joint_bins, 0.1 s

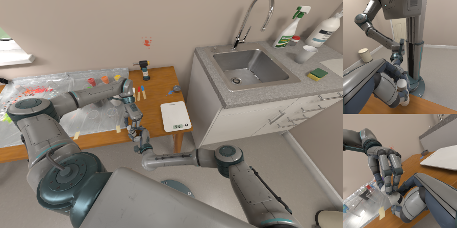R joints 57 -12 59 82 -49 70 -10, 329 349 809, 7 95 -29, 100 -7 0, 28, tips 15 23 122, 22 65 123, 7 66 122, -8 29 64, -17 31 57. L joints 76 78 82 94 81 120 54, 326 351 857, -48 16 -86, 31 95 0, 28, tips 15 -24 122, 24 -68 123, 6 -67 123, -8 -30 74, -17 -30 64. Torso joints 811. Camera 115 25 1455, 52 21 -83, 37 -93 0

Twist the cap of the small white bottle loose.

128 128 128 128 128 128 128 35 127 127 129 128 128 128 128 128 128 128 128 128 128 128 128 128 128 128 129 128 128 128 50 128 125 128 128 130 128 128 130 128 128 128 130 127 127 131 128
